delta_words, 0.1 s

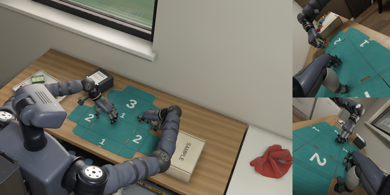R 114 1352 1159, -12 99 8, -85 -14 50, 28, tips 16 17 106, 16 77 108, 6 43 74, -10 40 66, -21 39 59. L -111 1363 1205, 1 100 1, -91 1 41, 74, tips 14 -2 124, 21 -91 125, 4 -91 125, -12 -92 122, -28 -94 108. Base. Camera 2160, 6 70 71, 100 -8 0

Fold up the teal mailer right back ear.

R right 12 down 24 away 16 ccw 2 close 1t500500500i500501499m500500501r500500501l501500500 L left 4 down 19 away 1 tipleft 2 close 1t501498500i500500500m500500501r500500500l501500500 B500500500
